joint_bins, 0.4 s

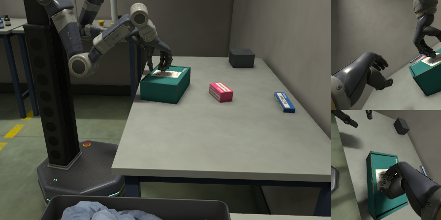R joints 15 29 -19 100 32 -104 -34, 471 -136 908, -8 -11 -99, 61 78 -13, 30, tips 15 24 124, 21 70 126, 4 69 125, -13 70 121, -28 72 109. L joints -19 -28 -24 119 80 37 -92, 400 53 954, 82 -4 -58, -57 3 -82, 40, tips 15 -19 125, 21 -74 125, 4 -74 125, -13 -75 122, -28 -77 109. Torso joints 582. Base. Camera 793 -1306 1299, -21 88 -44, 97 24 1

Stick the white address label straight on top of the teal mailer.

130 117 127 130 124 135 123 82 128 128 128 128 128 128 128 128 128 128 128 128 128 128 128 128 128 128 128 129 128 128 106 128 128 128 128 128 128 128 128 128 128 128 128 128 128 128 128 128 128 128
